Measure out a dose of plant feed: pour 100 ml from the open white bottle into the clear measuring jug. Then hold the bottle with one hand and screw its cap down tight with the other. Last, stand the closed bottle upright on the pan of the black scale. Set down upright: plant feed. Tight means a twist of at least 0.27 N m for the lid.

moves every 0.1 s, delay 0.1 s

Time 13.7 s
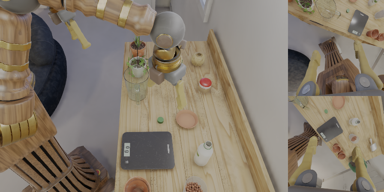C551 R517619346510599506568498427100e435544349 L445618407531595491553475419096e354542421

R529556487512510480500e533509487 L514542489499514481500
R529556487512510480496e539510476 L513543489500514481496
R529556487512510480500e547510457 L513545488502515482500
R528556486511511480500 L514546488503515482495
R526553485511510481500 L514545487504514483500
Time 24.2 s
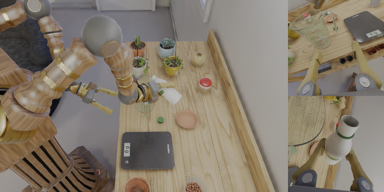C551 R526671399573545551551414503052e472572350 L467688393586550489487500401085e398597433

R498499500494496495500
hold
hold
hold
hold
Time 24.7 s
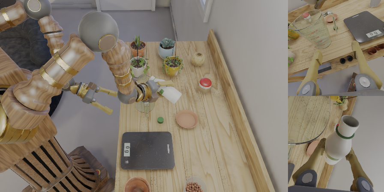C551 R525671399573545551547412511052e469572354 L467688393586550489487500401085e398597433

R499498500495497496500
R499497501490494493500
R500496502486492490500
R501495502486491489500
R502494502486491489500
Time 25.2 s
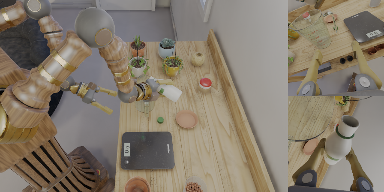C551 R526670400573546551539411524052e466571357 L467688393586550489487500401085e398597433

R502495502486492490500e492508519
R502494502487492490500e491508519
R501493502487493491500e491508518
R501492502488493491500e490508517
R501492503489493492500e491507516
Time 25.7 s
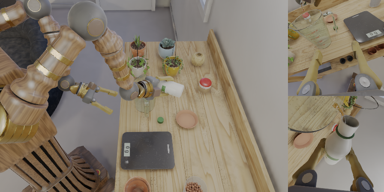C551 R527668401573545551522413545052e461570364 L467688393586550489487501401085e398597433

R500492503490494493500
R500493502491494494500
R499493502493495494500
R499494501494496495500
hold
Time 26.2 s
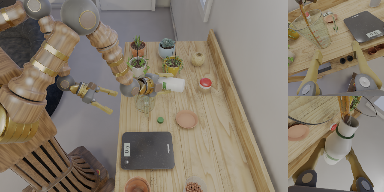C551 R527665403573545551510419558052e456569368 L467688393586550489487500401085e398597433

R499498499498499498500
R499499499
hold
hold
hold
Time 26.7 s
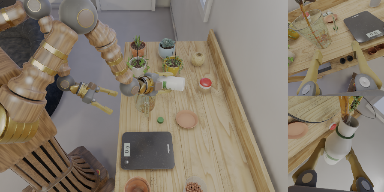C551 R528665403573545551507420560052e454570370 L467688393586550489487500401085e398597433

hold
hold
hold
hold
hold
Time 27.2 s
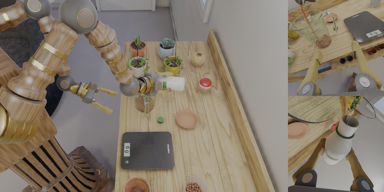C551 R528665403573545551507420560052e454570370 L467688393586550489487500401085e398597433

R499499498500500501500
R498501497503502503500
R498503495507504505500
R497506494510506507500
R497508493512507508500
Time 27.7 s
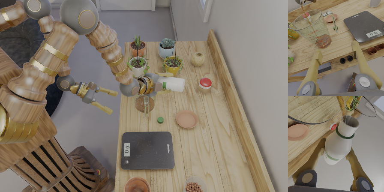C551 R527666403573545551512418556052e455569369 L467688393586550489487500401085e398597433

R497507494512507508500
R498506494511507508500
hold
hold
hold
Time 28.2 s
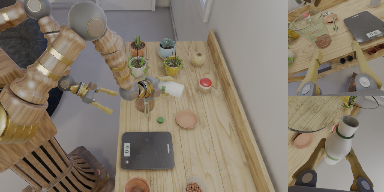C551 R527669401573545551525413542052e461571364 L467688393586550489487500401085e398597434

R498499499
hold
hold
hold
hold
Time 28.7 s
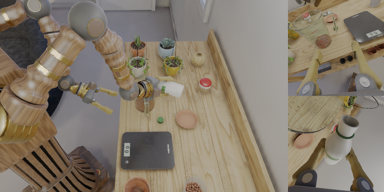C551 R527669401573546551525413542052e461571364 L467688393586550489487500401085e398597434

R499499498501500500500
hold
hold
hold
hold
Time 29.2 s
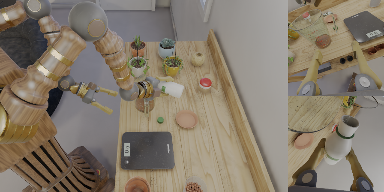C551 R527669401573545551525412541052e462571364 L467688393586550489487500401085e398597433

hold
hold
hold
hold
R500496500495498497500
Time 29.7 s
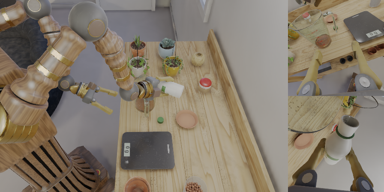C551 R527669401573545551525412541052e462571364 L467688393586550489487500401085e398597433

R501494502491495493500
R501491504488493491500
R500491504488493491500
R500492503490494493500
R500493502492495494500e497508510
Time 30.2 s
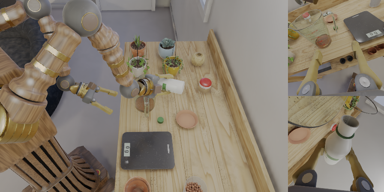C551 R527666403573545551514417554052e457570368 L467688393586550489487500401085e398597433

hold
hold
R498501497502501501500
R498504496506504504500
R497506494510506507500
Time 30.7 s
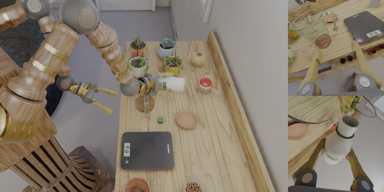C551 R528665403573545551510419558052e455569369 L467688393586550489487500401085e398597433

R497507494512507508500
R497506494512507508500
R497506494510506507500
R498503496507504505500
R498501497
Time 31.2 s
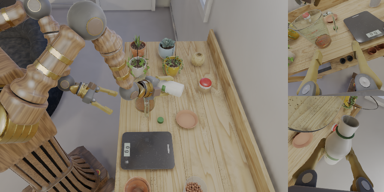C551 R527668401573545551524413543052e461571365 L467688393586550489487500401085e398597434

hold
hold
hold
hold
hold
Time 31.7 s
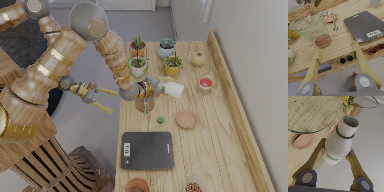C551 R527669401573545551525412541052e462571364 L467688393586550489487500401085e398597434

hold
hold
hold
hold
hold
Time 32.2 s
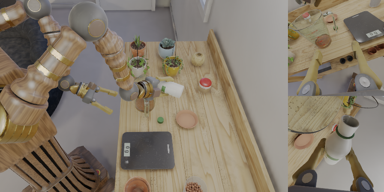C551 R527669401573545551525412541052e462571364 L467688393586550489487500401085e398597433

hold
hold
hold
hold
hold
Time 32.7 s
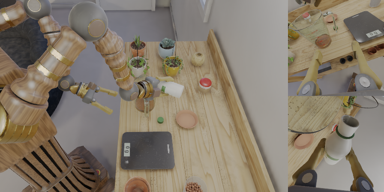C551 R527669401573545551525412541052e462571364 L467688393586550489487500401085e398597433

hold
hold
hold
hold
hold
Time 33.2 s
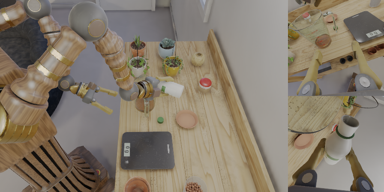C551 R527669401573545551525412541052e462571364 L467688393586550489487500401085e398597433

hold
hold
hold
hold
hold
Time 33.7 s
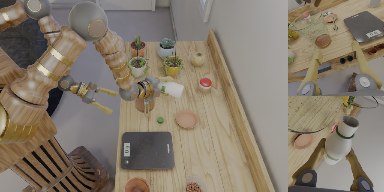C551 R527669401573545551525412541052e462571364 L467688393586550489487500401085e398597433

hold
hold
hold
hold
hold
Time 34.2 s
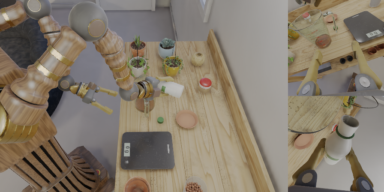C551 R527669401573545551525412541052e462571364 L467688393586550489487500401085e398597433

hold
hold
hold
R498500498502502502500
R498501497505503504500
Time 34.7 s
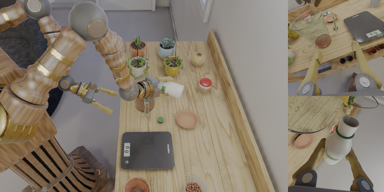C551 R527669401573545551525412541052e462571364 L467688393586550489487500401085e398597433

R497502496509506507500
R496503495513508509500
R496503494516510511500
R496503494517510512500
R498502494517510512500e521511481
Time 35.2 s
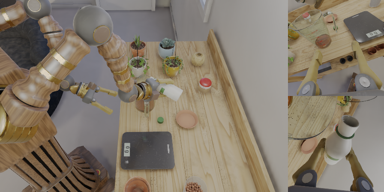C551 R526670400573545551539411524052e465571359 L467688393586550489487500401085e398597434

R500500494517510512500e521511479
R502499494517511512500
R502499494517511512500
R503500494517511512500
R504499494517510512500
